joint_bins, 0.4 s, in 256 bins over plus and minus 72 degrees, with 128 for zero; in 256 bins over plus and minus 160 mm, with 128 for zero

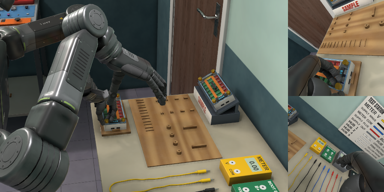R joints 126 56 -76 114 -91 99 -123, 435 -229 357, 0 0 -100, 100 0 0, 96, tips 15 -12 123, 21 106 124, 4 106 125, -13 107 122, -28 104 102. L joints 102 31 -109 130 61 -103 143, 394 139 51, 0 -2 -100, -73 -68 1, 19, tips 14 -30 125, 24 -63 125, 6 -64 126, -10 -41 66, -22 -39 59. Torso joints 217. Base. Camera 300 -1028 856, 16 84 -52, 98 -19 0

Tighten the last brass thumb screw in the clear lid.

128 128 128 128 128 128 128 255 128 128 128 128 128 128 128 128 128 128 128 128 128 128 128 143 113 113 109 165 137 167 49 128 128 128 128 128 128 128 128 128 128 128 128 128 128 128 128 128 128 128
